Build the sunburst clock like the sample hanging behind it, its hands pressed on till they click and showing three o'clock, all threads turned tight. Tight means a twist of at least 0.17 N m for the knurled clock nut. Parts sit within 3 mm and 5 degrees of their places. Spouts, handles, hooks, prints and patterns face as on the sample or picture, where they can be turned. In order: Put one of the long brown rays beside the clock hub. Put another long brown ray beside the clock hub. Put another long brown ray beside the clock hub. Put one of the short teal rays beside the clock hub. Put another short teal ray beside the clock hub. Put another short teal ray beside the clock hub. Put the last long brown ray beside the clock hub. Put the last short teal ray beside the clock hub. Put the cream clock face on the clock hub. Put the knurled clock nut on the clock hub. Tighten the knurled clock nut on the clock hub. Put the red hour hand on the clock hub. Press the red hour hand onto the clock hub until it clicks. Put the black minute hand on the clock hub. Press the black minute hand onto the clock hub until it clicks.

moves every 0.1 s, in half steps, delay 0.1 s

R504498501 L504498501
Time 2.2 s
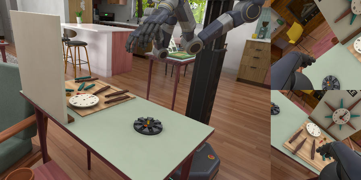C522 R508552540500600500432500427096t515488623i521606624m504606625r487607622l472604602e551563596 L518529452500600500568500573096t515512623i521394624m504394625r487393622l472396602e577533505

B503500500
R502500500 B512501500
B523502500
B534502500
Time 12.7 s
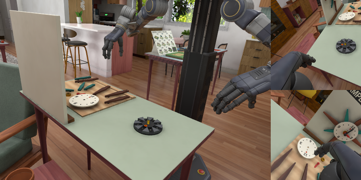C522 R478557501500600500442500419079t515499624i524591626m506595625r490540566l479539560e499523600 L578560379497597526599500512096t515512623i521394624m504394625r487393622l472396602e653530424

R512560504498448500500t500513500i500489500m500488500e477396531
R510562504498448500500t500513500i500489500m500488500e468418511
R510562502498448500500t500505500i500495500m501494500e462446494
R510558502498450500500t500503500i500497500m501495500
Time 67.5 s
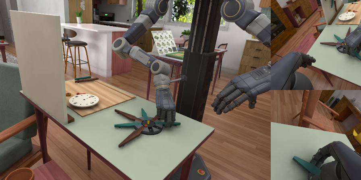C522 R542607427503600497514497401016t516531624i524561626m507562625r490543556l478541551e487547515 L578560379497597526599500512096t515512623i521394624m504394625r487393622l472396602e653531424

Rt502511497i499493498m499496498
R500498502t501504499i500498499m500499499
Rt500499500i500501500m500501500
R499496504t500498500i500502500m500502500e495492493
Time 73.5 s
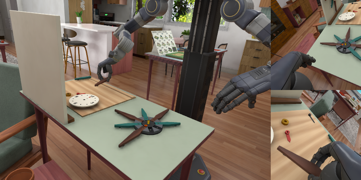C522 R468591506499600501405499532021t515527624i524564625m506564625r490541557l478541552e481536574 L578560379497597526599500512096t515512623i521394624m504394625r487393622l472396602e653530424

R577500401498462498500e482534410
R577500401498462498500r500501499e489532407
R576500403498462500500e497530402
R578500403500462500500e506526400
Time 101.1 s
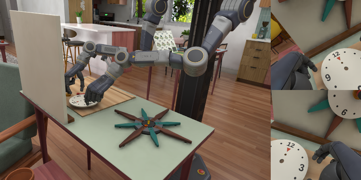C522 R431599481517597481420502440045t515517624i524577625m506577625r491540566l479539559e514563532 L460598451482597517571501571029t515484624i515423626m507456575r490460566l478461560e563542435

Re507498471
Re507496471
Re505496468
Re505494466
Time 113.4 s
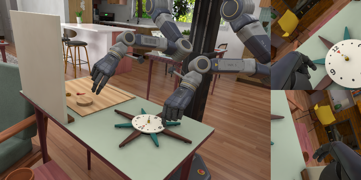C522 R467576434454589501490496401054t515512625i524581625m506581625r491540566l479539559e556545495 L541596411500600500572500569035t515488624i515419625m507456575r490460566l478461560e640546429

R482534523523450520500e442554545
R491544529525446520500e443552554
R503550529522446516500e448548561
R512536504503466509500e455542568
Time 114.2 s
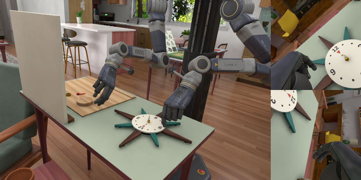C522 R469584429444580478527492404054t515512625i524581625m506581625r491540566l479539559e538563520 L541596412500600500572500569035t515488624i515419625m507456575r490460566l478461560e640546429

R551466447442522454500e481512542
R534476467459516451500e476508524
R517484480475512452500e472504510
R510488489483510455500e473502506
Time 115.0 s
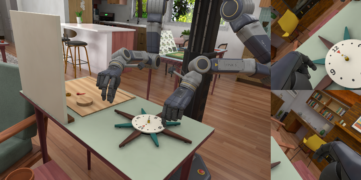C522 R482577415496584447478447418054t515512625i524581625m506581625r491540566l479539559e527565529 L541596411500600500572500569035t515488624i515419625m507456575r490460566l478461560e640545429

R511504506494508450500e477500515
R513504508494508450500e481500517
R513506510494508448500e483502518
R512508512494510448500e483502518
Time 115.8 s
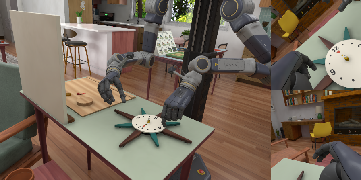C522 R490580418547561437434477429054t515512625i524581625m506581625r491540566l479539559e520565537 L541596412500600500572500569035t515488624i515419625m507456575r490460566l478461560e640546429

R512512516500510447500e493500519
R511512518500510449500e495498519
R509512518502510450500e495498519
R507506517501508454500e491498517
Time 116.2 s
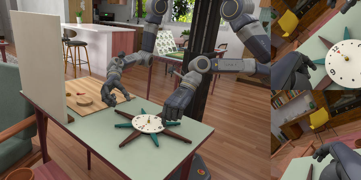C522 R493582421563539432425507434054t515512625i524581625m506581625r491540566l479539559e520565542 L541596411500600500572500569035t515488624i515419625m507456575r490460566l478461560e640545429

R497482516503498478500e471496516
R483456518510484516500e439488513
R476448524513474543500e421480514
R473456532516474551500e421474516
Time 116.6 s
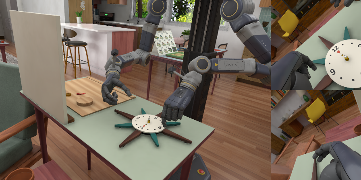C522 R491576425568539438429514431054t515512625i524581625m506581625r491540566l479539559e509562545 L541596412500600500572500569035t515488624i515419625m507456575r490460566l478461560e640546429

R472466538520478550500e426470519
R473476542523482548500e432468520
R470484548523484546500e438466522
R468488550524488542500e444466523
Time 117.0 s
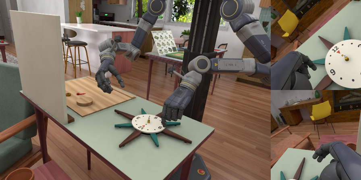C522 R485571433558568455437502422054t515512625i524581625m506581625r491540566l479539559e497558548 L541596412500600500572500569035t515488624i515419625m507456575r490460566l478461560e640545429

R467490552524490538500e450464524
R467492552523492536500e453464525
R467494552521494534500e459464526
R470496550522496530500e466466523
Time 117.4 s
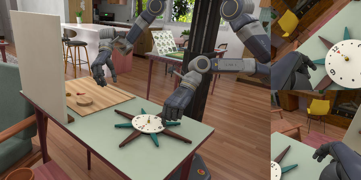C522 R476570446533591475444498417054t515512625i524581625m506581625r491540566l479539559e484548556 L541596412500600500572500569035t515488624i515419625m507456575r490460566l478461560e640546429

R472494548520498527500e471466520
R475494545518500525500e473470520
R477494541517500521500e477472517
R480494535513500518500e481474515
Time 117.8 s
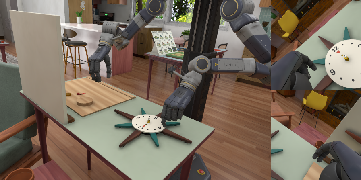C522 R469570456516598488445498417054t515512625i524581625m506581625r491540566l479539559e480543560 L541596412500600500572500569035t515488624i515419625m507456575r490460566l478461560e640546429

R483494532512500516500e486478514
R486496526510500512500e488482510
R491496521509500509500e491486507
R494496515505500507500e493490505
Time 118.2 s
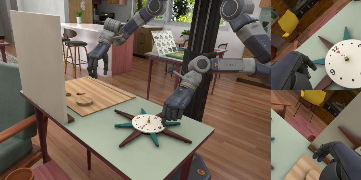C522 R464569464503600498445500417054t515512625i524581625m506581625r491540566l479539559e477537564 L541596412500600500572500569035t515488624i515419625m507456575r490460566l478461560e640545429

R496498510503500505500
R499498506
hold
hold
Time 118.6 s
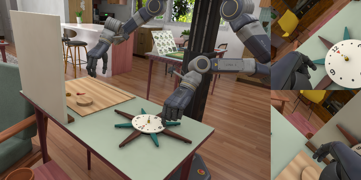C522 R463568466500600500445500417054t515512625i524581625m506581625r491540566l479539559e476537564 L541596412500600500572500569035t515488624i515419625m507456575r490460566l478461560e640546429

hold
hold
R502500500
R502500498
hold
R502498500
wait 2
Ri500501500
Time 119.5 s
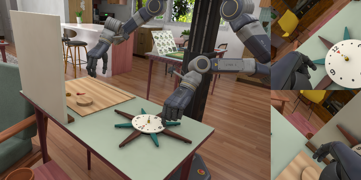C522 R463568465500600500445500417054t515512625i524581625m506581625r491540566l479539559e476537564 L541596412500600500572500569035t515488624i515419625m507456575r490460566l478461560e640545429

Rt500496500i499505501m500493497
Rt500488501i496514501m499475484
Rt500481500i494520500m499465465
Rt500480498i494518497m500473458
Ri495511497m501488468
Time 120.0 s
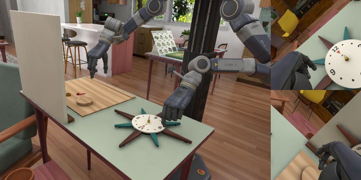C522 R463568465500600500445500417065t515494625i518601625m505546591r491540566l479539559e476537564 L541596412500600500572500569035t515488624i515419625m507456575r490460566l478461560e640545429

Rm501499486
Rm500499494
Rm500500497
hold
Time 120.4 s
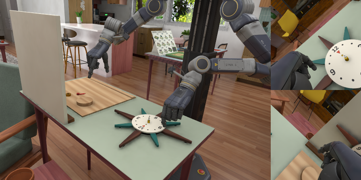C522 R463568465500600500445500417072t515488623i515606623m506544575r491540566l479539559e476537564 L541596412500600500572500569035t515488624i515419625m507456575r490460566l478461560e640545429

hold
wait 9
R493504507500498500500t500506501i499487502 L498500486500518500500
R480512513500494500500t500512502i499481498 L495502469500536500500
R460522520500488500500t500513501i500484496 L495502457500546500500
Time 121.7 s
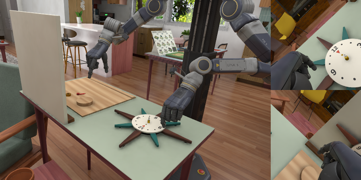C522 R461570467500600500447500415060t515494624i514593625m506544574r491540566l479539559e477536566 L540596408500600500581500559035t515488624i515419625m507456575r490460566l478461560e641540424

R445532528500484500500t500511498i501487486 L497500453500550500500
R432540536498480500500t500510492i501489485 L501498456500548500500
R423544540498478500500t500512485i501490489e499478530 L504498464500542502500
R422546542500478502500t501510485i501497496 L509498471500536502500
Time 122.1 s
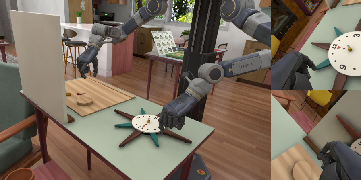C522 R446579474501600500460500408035t515510617i516577608m506544574r491540566l479539559e478533573 L540596399500600500596500526035t515488624i515419625m507456575r490460566l478461560e640520408

R425546541500478502500t501510489i500497499 L514500476502532500500
R429546537500478500500t500501501i501496499 L518500479502528500500
R432546534500478500500t500500499i500498500 L520500479500530500500e497482493
R436548532500478502500t500502498i500499500 L528502492500536500500e515512510
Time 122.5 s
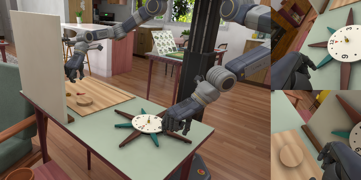C522 R430589482501600500475500403027t516516610i517573607m506544574r491540566l479539559e476532572 L543597393501600500600499503035t515488624i515419625m507456575r490460566l478461560e637509402

R442552531500480502500t500507496i500497499m500500498r499500498l500500499 L536504504500540500500
R453558525500480502500t500502498i500501500m500499500r499500500l499500500 L541506509500544502500
R467560519500482502500t500501500l500500501 L541510509500548502500
R482548511500490502500m500500501r500500501l500500501 L541522511500554500500e494530509
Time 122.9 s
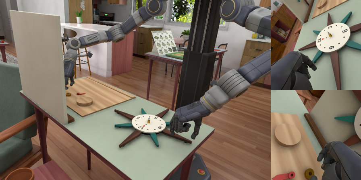C522 R419602487500600500490500401023t516520606i517573607m506543574r490540566l478539559e474534564 L552598394500600500596500470035t515488624i515419625m507456575r490460566l478461560e642516407

R495532505500496500500 L539534510500558500500e482526501
R500516502 L525538506500542500500
L510536504500522500500
L504520503
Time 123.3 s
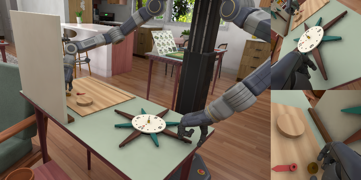C522 R418607488501600500492500400023t516520607i517574607m506544574r490540566l478539560e474536561 L557606395500600500582500443035t515488624i515419625m507456575r490460566l478461560e639522408

L502506502
hold
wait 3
L502498498
hold
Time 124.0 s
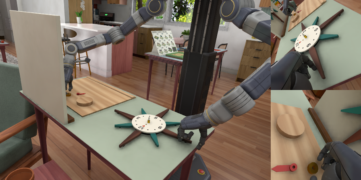C522 R418607488500600500492500400023t516520607i517574607m506544574r490540566l478539560e474536561 L557607395500600500582500442035t515488624i515419625m507456575r490460566l478461560e638523408

hold
hold
R502508500500500502500
R502516500
R502516500
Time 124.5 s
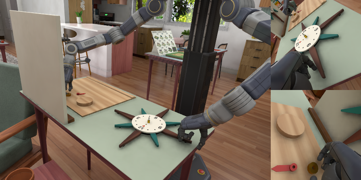C522 R418608488500600500492500400023t516520607i517574607m506544574r490540566l478539560e475537561 L557607395500600500582500442035t515488624i515419625m507456575r490460566l478461560e638523408

R502512502
hold
hold
hold
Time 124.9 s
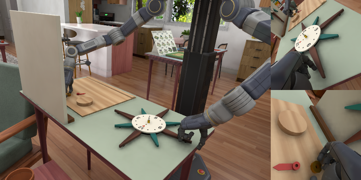C522 R418610488500600500492500400023t516520607i517574607m506544574r490540566l478539560e475537560 L557607395500600500582500442035t515488624i515419625m507456575r490460566l478461560e638523408

Rt501505500i500495500
hold
Ri501495500
Rt500502500i500495500
Ri500495500
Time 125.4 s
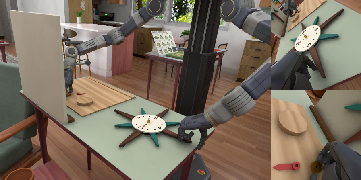C522 R418610488500600500492500400016t517525607i517569608m506544574r490540566l478539560e475537560 L557607395500600500582500442035t515488624i515419625m507456575r490460566l478461560e638523408

Rt500502500i500495500
Rt501503500i501495500
Rt500501500i500499500
Rt500502498i500497498m500500499r500500499l501500499
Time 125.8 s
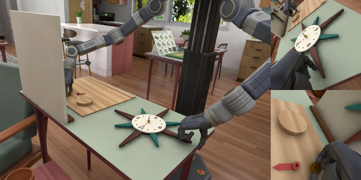C522 R418610488500600500492500400012t517527607i518564608m506544574r490540566l478539560e475537560 L557607395500600500582500442035t515488624i515419625m507456575r490460566l478461560e638523408

R502500500t500506497i501494497m500500497r500500497l501500497
Rt501509496i502491495
Rt501507497i502491496m500500497r500500497l501500497
Rt501509497i502490496m500500497r500500497l501500497
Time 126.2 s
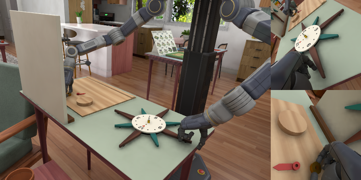C522 R418610488500600500492500400011t518528606i518564608m506544571r490540563l479539557e475537560 L557607395500600500582500442035t515488624i515419625m507456575r490460566l478461560e638523408

Rt500509497m500500497
Rm500500497r500500497l500500498
Ri501489495m500500497r500501497l500500498
hold
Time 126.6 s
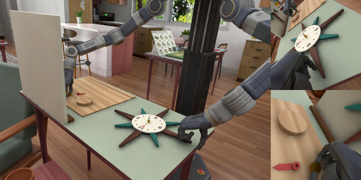C522 R418610488500600500492500400011t518528607i518564608m506544568r490540560l479539554e475537560 L557607395500600500582500442035t515488624i515419625m507456575r490460566l478461560e638523408

Rm500500497r500501498l500501498
hold
R502496502
R502488502m500501498r500501498l500501499
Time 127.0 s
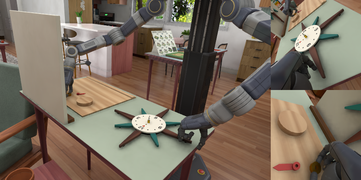C522 R418610488500600500492500400011t518528607i518564608m506544564r490541558l479540552e475537560 L557607395500600500582500442035t515488624i515419625m507456575r490460566l478461560e638523408

R502476498e492486509
R507462497
R527450486500488500500t499508496r499502499l500501499
R556444466500468500500
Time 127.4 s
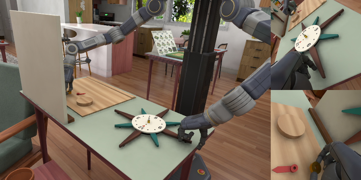C522 R419604487500600500493500400011t518528607i517564608m506545563r490542556l478541551e474534564 L557607395500600500582500442035t515488624i515419625m507456575r490460566l478461560e638523408

R581450452500452500500
R598468443500446500500e485490479
R607486438500444500500e481492467
R607494436500442500500e483498455
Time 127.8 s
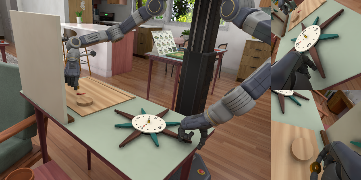C522 R438596476499600500529500404011t518528607i517564608m506545563r490543556l478542550e471532560 L557607395500600500582500442035t515488624i515419625m507456575r490460566l478461560e638523408

R605498438500444498500e485500445
R607498438500444498500e486500435
R607498438500444500500e487498427
R607498436498444500500e489496417
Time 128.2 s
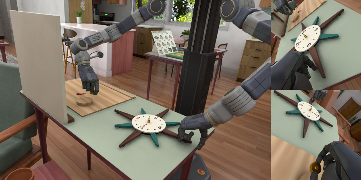C522 R462595461499600500567500426011t518528607i517564608m506545563r490543556l478542550e468532547 L557607395500600500582500442035t515488624i515419625m507456575r490460566l478461560e638523408

R605500438498444500500e492492408
R605500438500444500500e502490399
R605498438500444500500e511490390
R605498438500444498500e523488384
